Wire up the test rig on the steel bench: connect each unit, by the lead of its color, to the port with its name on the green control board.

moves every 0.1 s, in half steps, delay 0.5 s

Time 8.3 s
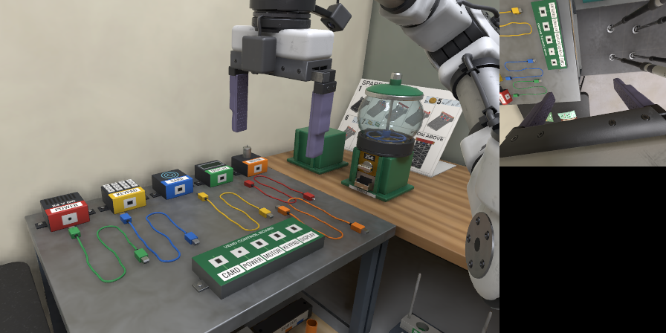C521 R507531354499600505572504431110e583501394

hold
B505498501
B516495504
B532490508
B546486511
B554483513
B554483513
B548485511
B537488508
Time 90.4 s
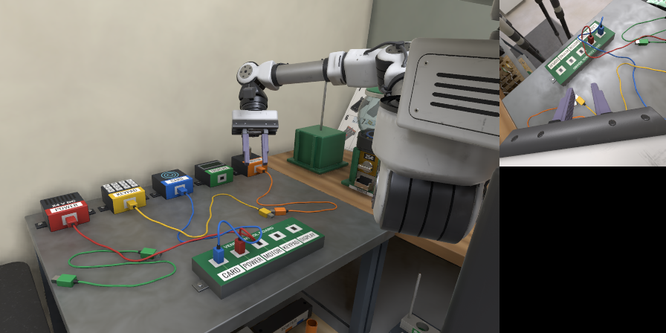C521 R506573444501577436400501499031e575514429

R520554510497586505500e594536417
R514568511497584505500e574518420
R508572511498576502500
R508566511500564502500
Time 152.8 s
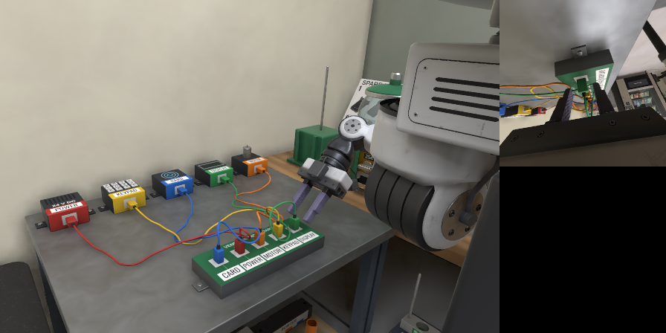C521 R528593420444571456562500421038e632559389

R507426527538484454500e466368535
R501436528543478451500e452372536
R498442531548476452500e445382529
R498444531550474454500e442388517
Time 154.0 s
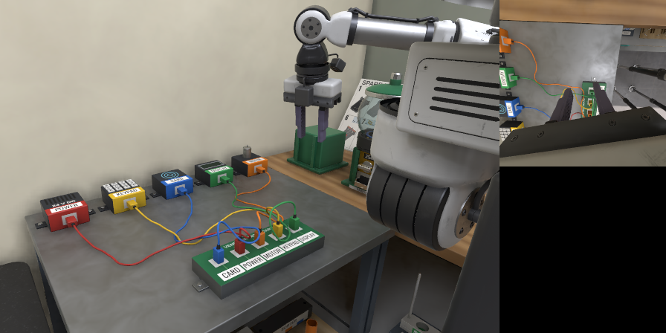C521 R534553437512598517582500442038e615507402

hold
hold
R500502500
hold
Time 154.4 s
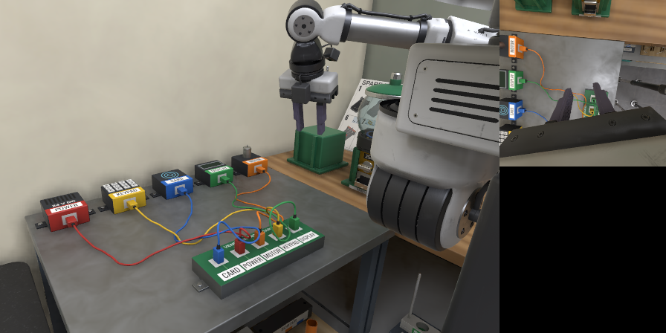C521 R534550439517595526584500446038e612507405

hold
hold
R502500500
hold
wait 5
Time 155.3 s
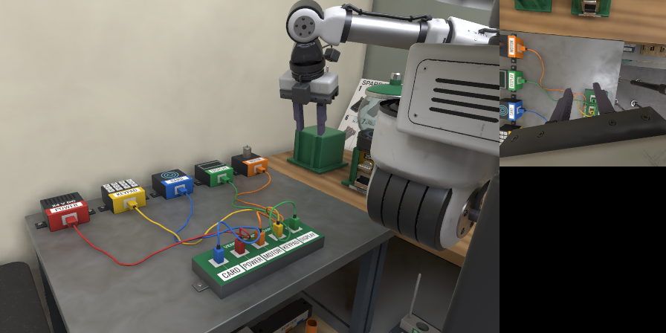C521 R534550439517595526584500446038e612507405

hold
hold
hold
hold
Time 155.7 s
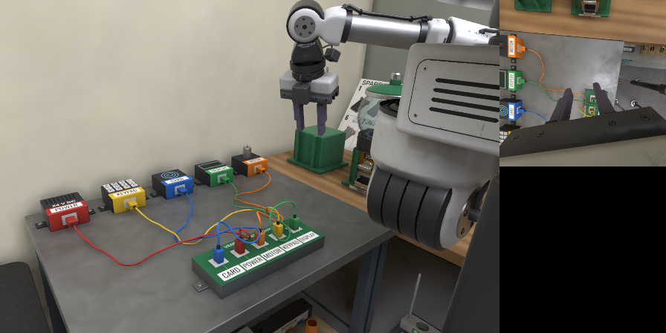C521 R534550439517595526584500446038e612507405

hold
hold
hold
hold
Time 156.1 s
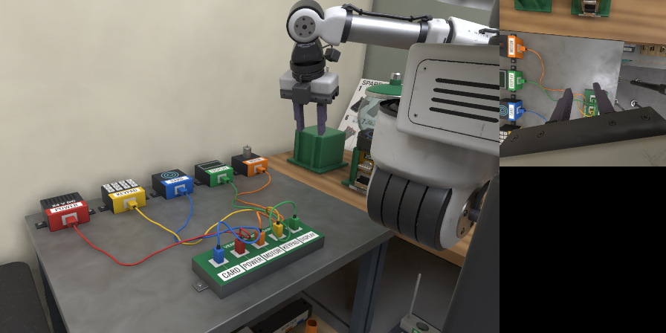C521 R534550439517595526584500446038e612507405

done
